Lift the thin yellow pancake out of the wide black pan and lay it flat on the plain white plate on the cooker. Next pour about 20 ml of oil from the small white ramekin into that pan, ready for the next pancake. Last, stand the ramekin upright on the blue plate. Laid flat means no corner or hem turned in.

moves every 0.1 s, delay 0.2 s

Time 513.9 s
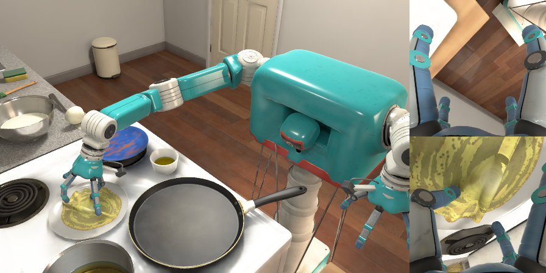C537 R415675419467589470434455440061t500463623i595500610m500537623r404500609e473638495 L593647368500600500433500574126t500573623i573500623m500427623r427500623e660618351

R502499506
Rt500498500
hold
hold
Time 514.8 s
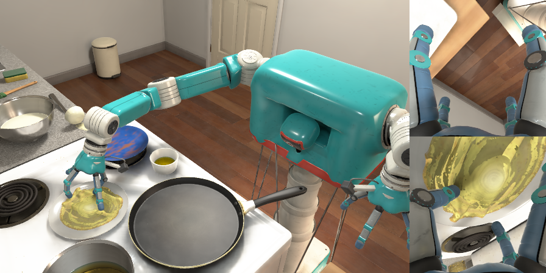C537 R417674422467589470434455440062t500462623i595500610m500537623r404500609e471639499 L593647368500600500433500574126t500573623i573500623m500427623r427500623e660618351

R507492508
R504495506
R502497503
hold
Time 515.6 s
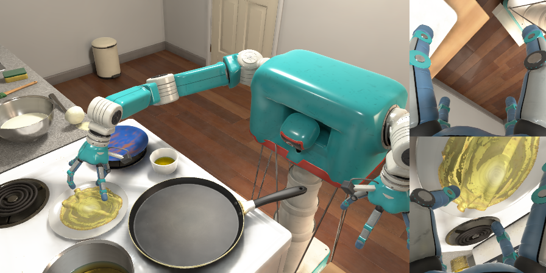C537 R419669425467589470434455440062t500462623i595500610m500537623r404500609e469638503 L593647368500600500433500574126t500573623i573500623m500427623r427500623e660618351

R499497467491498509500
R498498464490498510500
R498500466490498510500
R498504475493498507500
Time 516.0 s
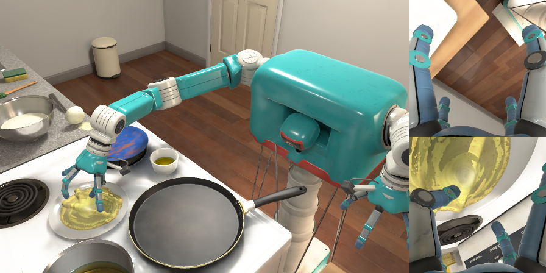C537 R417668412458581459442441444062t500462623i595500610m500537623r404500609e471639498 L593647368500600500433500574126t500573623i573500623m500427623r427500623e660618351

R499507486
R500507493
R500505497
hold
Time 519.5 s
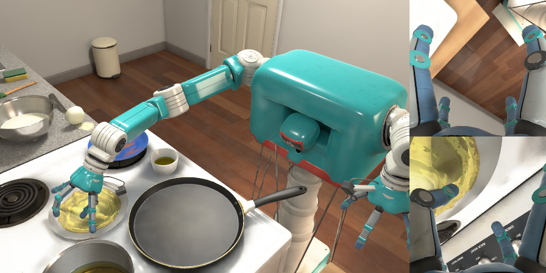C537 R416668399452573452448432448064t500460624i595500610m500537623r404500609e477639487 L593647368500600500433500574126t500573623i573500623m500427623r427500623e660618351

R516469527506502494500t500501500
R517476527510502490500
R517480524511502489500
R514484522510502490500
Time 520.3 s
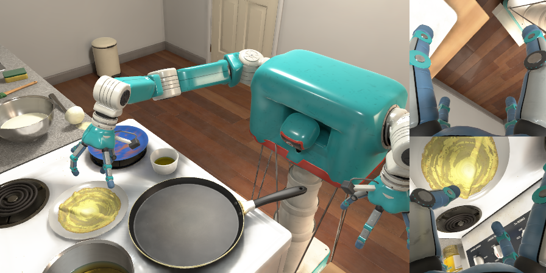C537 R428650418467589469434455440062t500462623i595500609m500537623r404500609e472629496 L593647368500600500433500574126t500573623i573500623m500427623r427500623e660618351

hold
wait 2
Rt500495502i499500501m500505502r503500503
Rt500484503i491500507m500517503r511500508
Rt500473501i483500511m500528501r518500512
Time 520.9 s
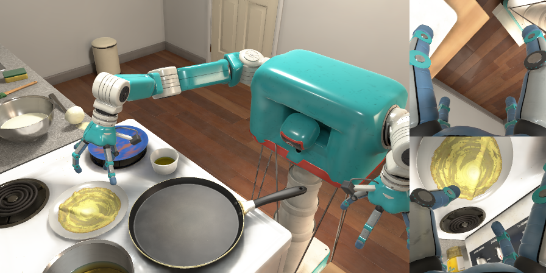C537 R429649419469591472432458439062t500462623i595500609m500537623r404500609e472628495 L593647368500600500433500574126t500573623i573500623m500427623r427500623e660618351

Rt500475499i480500511m500529498r520500511
Rt500481497i485500507m500520497r514500507
Rt500489498i492500504
Rm500504499
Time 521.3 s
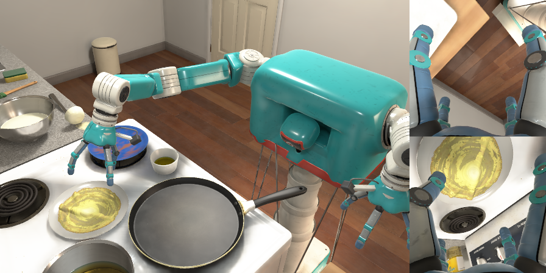C537 R429649419469591472432458439111t500437625i581500619m500562625r419500619e472628495 L593647368500600500433500574126t500573623i573500623m500427623r427500623e660618351

Ri499500501
R502498502t500505500i495500501m500496500r506500501
R508499508502501498500t500513500i488500500m500488500r513500501
R515500517504501496500t500505501i494500502m500495502r506500502
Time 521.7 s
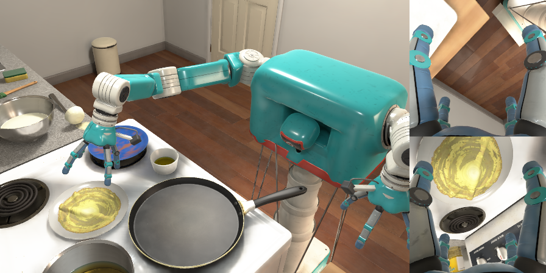C537 R429649419469591472432458439126t500427623i573500623m500572623r427500623e472628495 L593647368500600500433500574126t500573623i573500623m500427623r427500623e660618351

R524500526506502493500t500500499i500500499m500499499r501500499e492502518
R532501533508503491500t500500499i498500499m500497499r503500499
R535501536509503490500i498500499m500498499r502500499e492499524
R535501536509502490500t500504500i497500500m500497500r504500500e492491528
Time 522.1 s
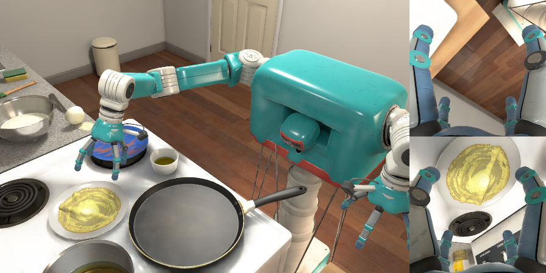C537 R435649425474594477429465439118t500434624i566500624m500566624r435500624e470629500 L593647368500600500433500574126t500573623i573500623m500427623r427500623e660618351

R535501537509503490500t500501500e492482529
R536504537509503490500t500505501i493500501m500492501r508500501e493481530
R535506535508503490500t500500501i499500500m500499500r501500500e496481530 Le499501500
R534509534507502491500t500504501i494500501m500494501r506500501e498482528
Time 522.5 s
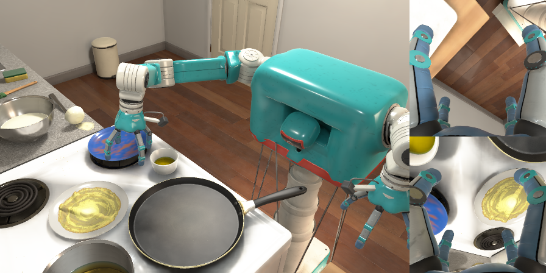C537 R451651440487599489423483439112t500437623i563500624m500562624r439500623e466625512 L593647368500600500433500574126t500573623i573500623m500427623r427500623e660618351

R528514529505502494500t500500499i501500499m500502499r497500499e498493526
R521516522503501496500t500502500i497500500m500496500r503500500e498504520
R515514515t500499499i502500499m500503499r496500499e499504513
R510512510
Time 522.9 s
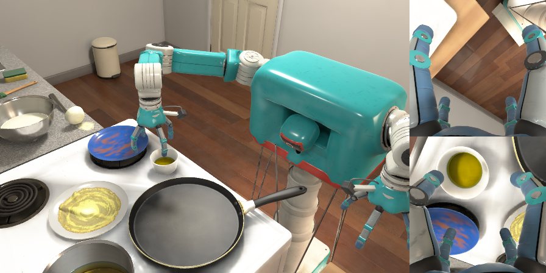C537 R464655453497600498420497440105t500439624i559500624m500558624r443500624e465619524 L593647368500600500433500574126t500573623i573500623m500427623r427500623e659618351

R505504504
hold
hold
hold
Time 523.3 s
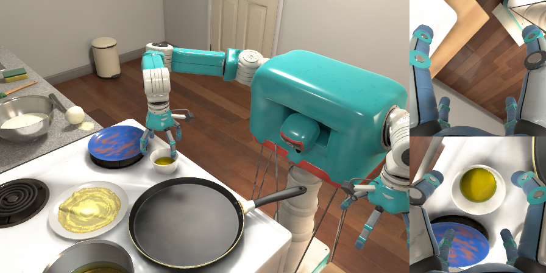C537 R470661458500600500419500441107t500439623i560500623m500560623r440500623e465621529 L593647368500600500433500574126t500573623i573500623m500427623r427500623e660618351

R501506500t500507500i496500500m500495500r505500500
R502514500
R502519500i496500500m500495500r505500500
R502522500i496500500m500495500r505500500
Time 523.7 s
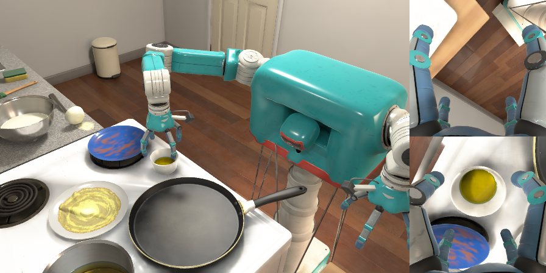C537 R470662458500600500420500441106t500440623i560500623m500559623r440500623e465621529 L593647368500600500433500574126t500573623i573500623m500427623r427500623e660618351

R501523500i495500500m500495500r505500500
R501522501t500501500m500495500r505500500
R501516501t500502500i495500500m500495500r505500500
R501510501t500503500i495500500m500495500r505500500
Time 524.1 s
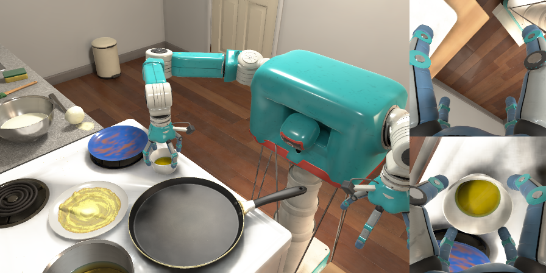C537 R470671458500600500420500441094t500446623i554500623m500553623r447500623e465626529 L593647368500600500433500574126t500573623i573500623m500427623r427500623e660618351

Rt500504500i495500500m500495500r505500500
R500501500t500504500i495500500m500495500r505500500
R500499500t500504500i495500500m500495500r505500500
Rt500503500i495500500m500495500r505500500
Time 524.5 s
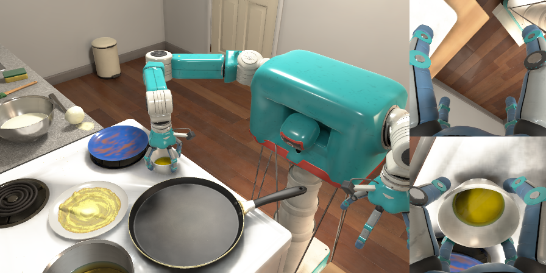C537 R470677458500600500420500441085t500449623i549500623m500547623r452500623e465629529 L593647368500600500433500574126t500573623i573500623m500427623r427500623e660618351

Rt500504500i500500499m500499500r505500500
Rt500505500r500500501
Rt500503500i495500500m500495500r505500500
Rt500509499i483500498m500483497r516500497
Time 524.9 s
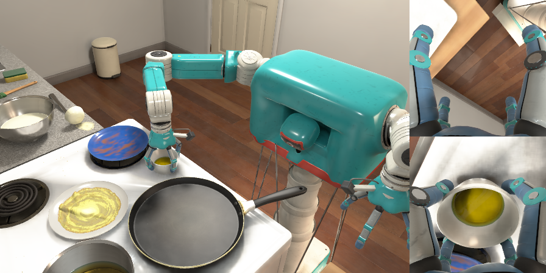C537 R470677458500600500420500441078t500453623i547500623m500545623r456500623e465629529 L593647368500600500433500574126t500573623i573500623m500427623r427500623e660618351

Rt500516498i473500495m500473494r526500494
Rt500518497i472500494m500472493r528500493
hold
hold
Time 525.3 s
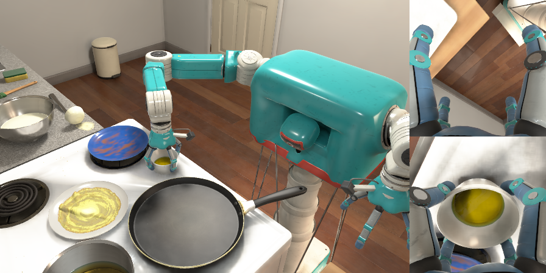C537 R470677458500600500420500441075t500455623i545500623m500543623r457500623e465629529 L593647368500600500433500574126t500573623i573500623m500427623r427500623e660618351

R501493500m500472493
R501486500r527501493
R501475501
R501467500
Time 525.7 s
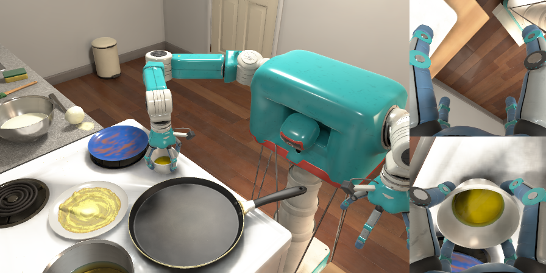C537 R470676458500600500420500441074t500456623i545500623m500543623r458500623e465629529 L593647368500600500433500574126t500573623i573500623m500427623r427500623e660618351

R503464492498500500500
R506466483496500501500
R510478473494500501500
R514491464492500501500i473501494r527501493
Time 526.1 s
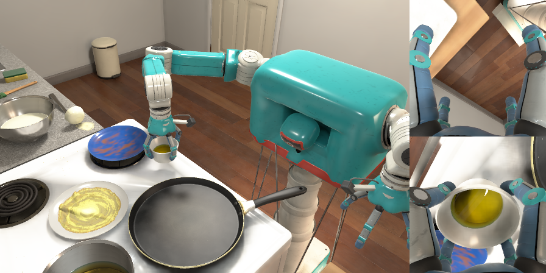C537 R471663455500600498419499441074t500456623i545500623m500543623r458500623e465623528 L593647368500600500433500574126t500573623i573500623m500427623r427500623e660618351

R515498460490500501500i473501494r527501493
R516499460490500501500i473501494r527501493
R515499460490500501500i473502494r527502493
R515499460490500501500i473502494r527502493e506501475
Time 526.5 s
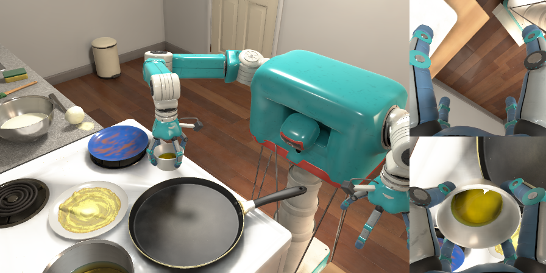C537 R476659439498599486420490441074t500456623i545500623m500543623r458500623e466623517 L593647368500600500433500574126t500573623i573500623m500427623r427500623e660618351

R515499460490500501500i473502494r527502493
R515499461490500502500i473502494r527502493
R516500460490500502500i473502494r527502493
R515499461490500501500i473502494r527502493
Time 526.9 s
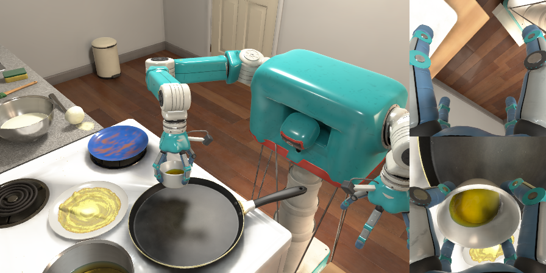C537 R482660421496596472420480444074t500456623i545500623m500543623r458500623e468624506 L593647368500600500433500574126t500573623i573500623m500427623r427500623e660618351

R513498466491500501500i473502494r527502493
R510498473493500501500i473502494r527502493
R508498480494500501500i473502494r527502493
R506498487i473502494r527502493
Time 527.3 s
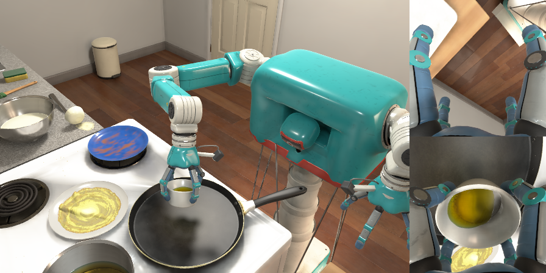C537 R487660404494591460421471447074t500456623i545500623m500543623r458500623e472627495 L593647368500600500433500574126t500573623i573500623m500427623r427500623e660618351

R503498494498500500500i473503494r527503493
R501498499i473503494r527503493
Ri473503494r527503493
Ri473503494m501473493r527503493
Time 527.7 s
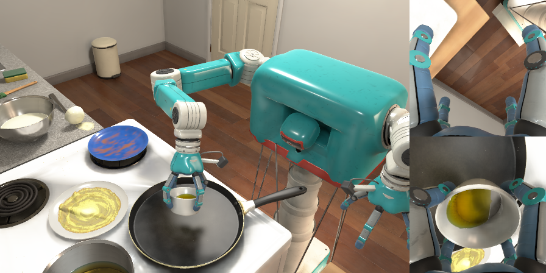C537 R488660399493589456421468448074t500456623i545500623m500543623r458500623e474627491 L593647368500600500433500574126t500573623i573500623m500427623r427500623e660618351

Ri473503494m501473493r527503493
Ri473503494m501472493r527503493
Ri473503494m501472493r527503493
Ri473503494m501472493r527503493
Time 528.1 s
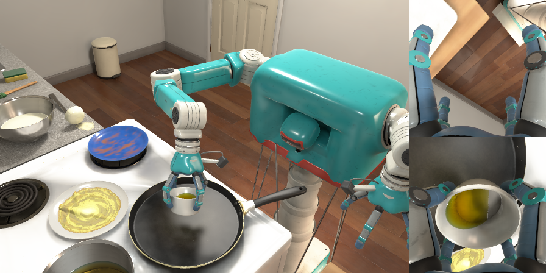C537 R488660399494589455421468448074t500456623i545500623m500543623r458500623e474628491 L593647368500600500433500574126t500573623i573500623m500427623r427500623e660618351

Ri473503494m501473493r527503493
R501498501499500500500i473503494m501473493r527503493
R501500501495501501500i473504494m501473493r527504493
R501503502490501501500i473504494m501472493r527504493
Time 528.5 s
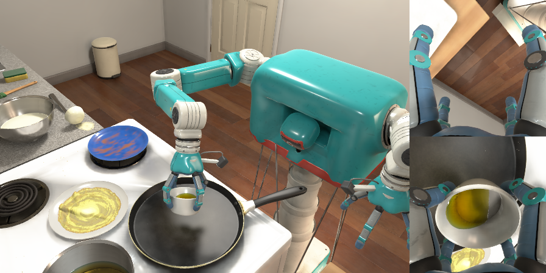C537 R488660399494589455421468448074t500456623i545500623m500543623r458500623e474628491 L593647368500600500433500574126t500573623i573500623m500427623r427500623e660618351

R501503503488500501500i473504494m501472493r527504493
R501503503487500502500i473504494m501473493r527504493
R501503503487500502500i473504494m501473493r527504493
R501503503488500501500i473504494m501473493r527504493
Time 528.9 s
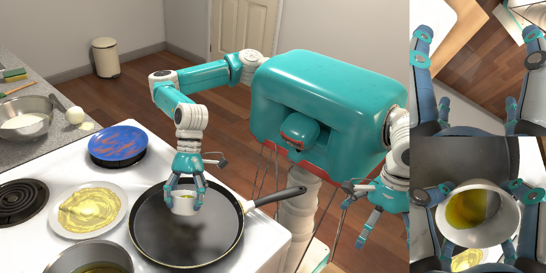C537 R488662399491582443421459454074t500456623i545500623m500543623r458500623e472631496 L593647368500600500433500574126t500573623i573500623m500427623r427500623e660618351

R501501503491500501500i473504494m501473493r527504493
R502500502493500501500i473504494m501472493r527504493
R501498502494500501500i473504494m501472493r527504493
R501497503494500501500i473504494m501472493r527504493e497503509
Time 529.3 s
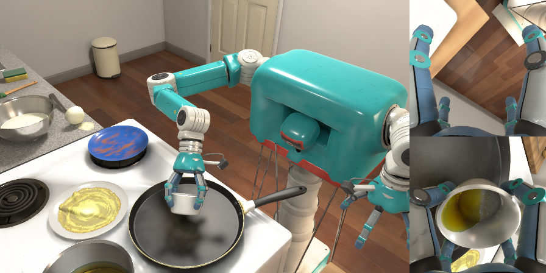C537 R489663400490573432422451460074t500456623i545500623m500543623r458500623e470637502 L593647368500600500433500574126t500573623i573500623m500427623r427500623e660618351

R501496503494500500500i473504494m501472493r527504493
R501497502494500500500t500516497i473504494m501472493r527504493
R500496502494500501500i473504494m501472493r527504493
R501496502494500501500i473505494m501472493r527504493
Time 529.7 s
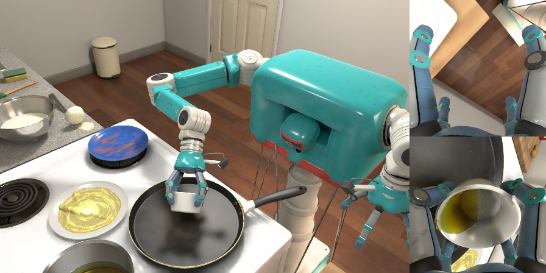C537 R489663401489565425423447465074t500456623i545500623m500543623r458500623e469639506 L593647368500600500433500574126t500573623i573500623m500427623r427500623e660618351

R501496502494500501500i473505494m501472493r527505493
R501497503494500501500i473505494m501472493r527505493
R501497503494500501500i473505494m501472493r527505493
R501496502494500501500i473505494m501472493r527505493
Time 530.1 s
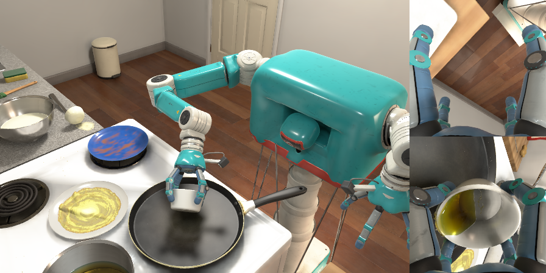C537 R489662401488559420424443470074t500456623i545500623m500543623r458500623e468642509 L593647368500600500433500574126t500573623i573500623m500427623r427500623e660618351

R500497502494500501500i473505494m501472493r527505493
R501497503494500501500i473505494m501472493r527505493
R501497502496500500500i473505494m501472493r527505493
Ri473505494m501472493r526505493
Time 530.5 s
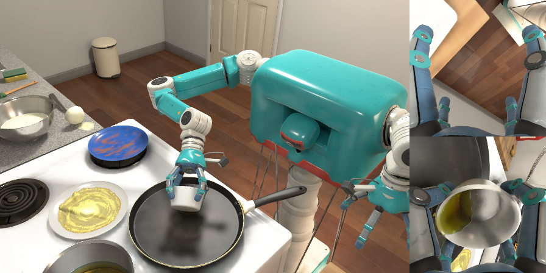C537 R489661402487550415425439475074t500456623i545500623m500543623r458500623e468646512 L593647368500600500433500574126t500573623i573500623m500427623r427500623e660618351

Ri472505494m501472493r526505493
Ri472505494m501472493r527505493
Ri473505494m501472493r527505493
Ri473505494m501472493r527505493
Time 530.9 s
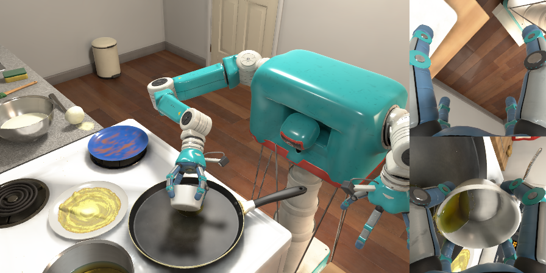C537 R489661402487548413425438477074t500456623i544500623m500543623r457500623e468647513 L593647368500600500433500574126t500573623i573500623m500427623r427500623e660618351

Ri473505494m501472493r526505493
R501499501501500500500i473505494m501472493r526505493
R500500499506500500500t500515498i473505494m501472493r526505493
R500502497512500499500i473505494m501472493r526505493
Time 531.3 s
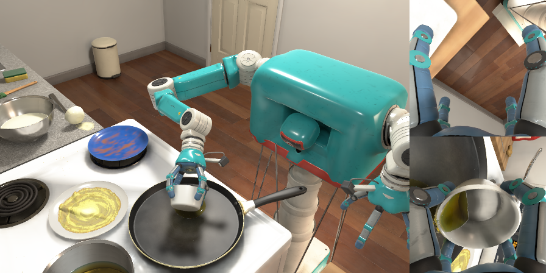C537 R489661402487549414425438477074t500456623i544500623m500543623r457500623e468647513 L593647368500600500433500574126t500573623i573500623m500427623r427500623e660618351

R500502496515500498500i473505494m501472493r526505493
R500502497516500498500i473505494m501472493r526505493
R500499497516500498500i473505494m501472493r526505493
R500497497516500498500i473505494m501472493r526505493
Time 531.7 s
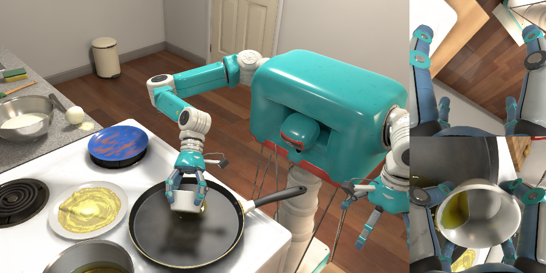C537 R489662401488561422423444468074t500456623i544500623m500543623r457500623e468642508 L593647368500600500433500574126t500573623i573500623m500427623r427500623e660618351

R501494498516500498500i473505494m501472493r526505493
R501492498516500499500i473506494m501472493r526505493
R501491498515500499500i472506494m501472493r526505493e509479479
R500492499514500498500i472506494m501472493r526506493e509481481
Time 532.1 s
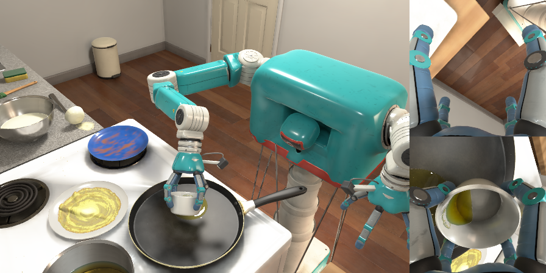C537 R488662400491578439421456456074t500456623i544500623m500543623r457500623e470634499 L593647368500600500433500574126t500573623i573500623m500427623r427500623e660618351

R500494500509500499500i472506494m501472493r526506493
Ri472506494m501472493r526506493
Ri472506494m501472493r526506493
Ri472506494m501472493r526506493
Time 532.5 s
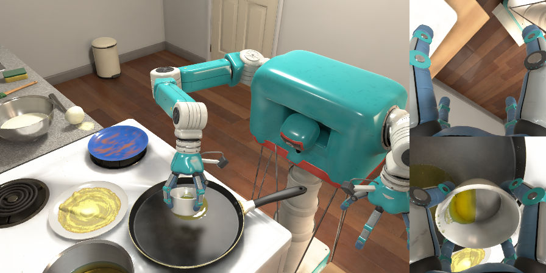C537 R489660399493589455420468449074t500456623i544500623m500543623r457500623e474626491 L593647368500600500433500574126t500573623i573500623m500427623r427500623e660618351

Ri472506494m501472493r526506493
Ri472506494m501472493r526506493
Ri472506494m501472493r526506493
Ri472506494m501472493r526506493
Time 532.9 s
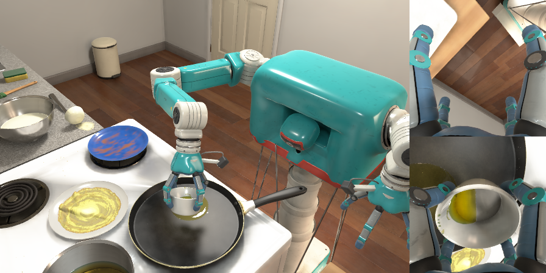C537 R488660399493589455420468449074t500456623i544500623m500543623r457500623e474626491 L593647368500600500433500574126t500573623i573500623m500427623r427500623e660618351

Ri472506494m501472493r526506493
Ri472506494m501472493r526506493
Ri472506494m501472493r526506493
Ri472506494m501472493r526506493
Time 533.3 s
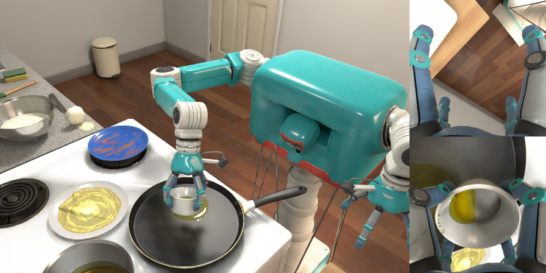C537 R488660399493589455420468449074t500456623i544500623m500543623r457500623e474626491 L593647368500600500433500574126t500573623i573500623m500427623r427500623e660618351

Ri472506494m501472493r526506493
R497498505502500500500i472506494m501472493r526506493
R492497513505500499500i472506494m501472493r526506493
R484495522508500499500t500514498i472506494m501472493r526506493
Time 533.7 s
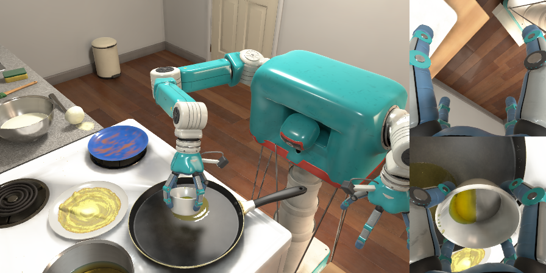C537 R488660399493589455420468449074t500456623i544500623m500543623r457500623e474626491 L593647368500600500433500574126t500573623i573500623m500427623r427500623e660618351

R477495531511500499500i472506494m501472493r526506493
R473494535513500498500i472506494m501472493r526506493
R473494536514500498500i472506494m501472493r526506493
R473495536514499498500i472506494m501472493r526506493
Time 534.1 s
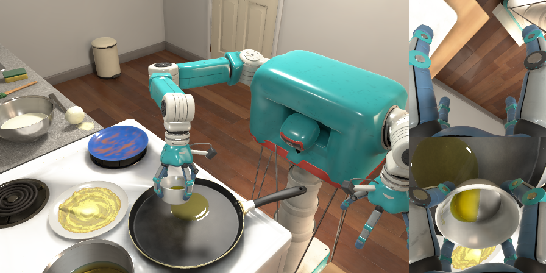C537 R481659410495594468420477445074t500456623i544500623m500543623r457500623e472624496 L593647368500600500433500574126t500573623i573500623m500427623r427500623e660618351

R473495536514499499500i472507494m501472493r526506493
R472495537513500499500i472507493m501472492r526506492
R472495538513500499500i472507493m501472492r526506492e496490517
R470496541510500499500i472507494m501472493r526507493
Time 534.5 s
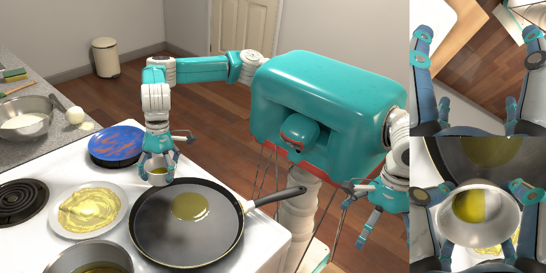C537 R470658425498599485420490441074t500456623i544500623m500543623r457500623e469622502 L593647368500600500433500574126t500573623i573500623m500427623r427500623e660618351

R469496542506500499500i472507493m501472492r526507493
R468498544i472507493m501472492r526507493
R468499545i472507493m501472492r526507493
R468499545i472507493m501472492r526507493
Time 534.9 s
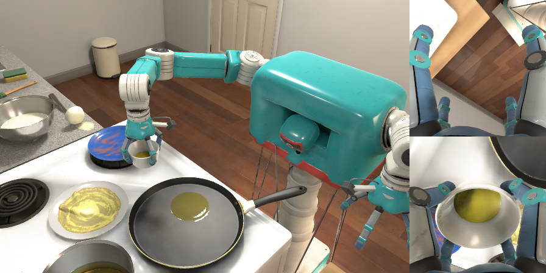C537 R456657445501600500420500441074t500456623i544500623m500543623r458500623e467619513 L593647368500600500433500574126t500573623i573500623m500427623r427500623e659619351

R468499544i472507493m501472492r526507493
R469501542i472507493m501472492r526507493e500498533
R470505540i472507493m501472493r526507493e502498532
R474512536i472507493m501472493r526507493
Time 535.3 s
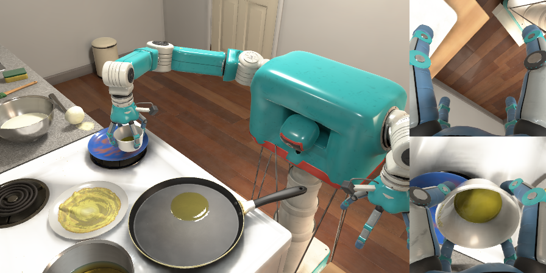C537 R443658465501600500420501441074t500456623i544500623m500543623r458500623e465620529 L593647368500600500433500574126t500573623i573500623m500427623r427500623e659619351

R478520532i472507493m501472492r526507493
R484520522i472507493m501472492r526507493
R491517513i472507493m501472493r526507493
R497512505i472507493m501472493r526507493
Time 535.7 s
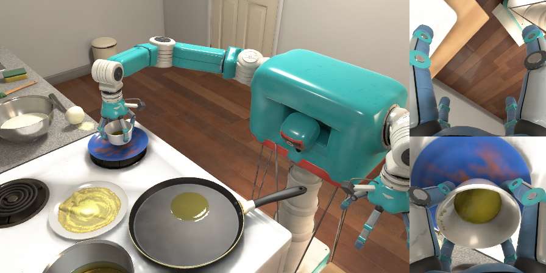C537 R432665480501600500420501441074t500456623i544500623m500543623r458500623e466621541 L593647368500600500433500574126t500573623i573500623m500427623r427500623e660618351

R500508502i472507493m501472492r526507493
R501505500i472507493m501472492r526507493
Ri472507493m501472492r526507493
Ri472507493m501472493r526507493
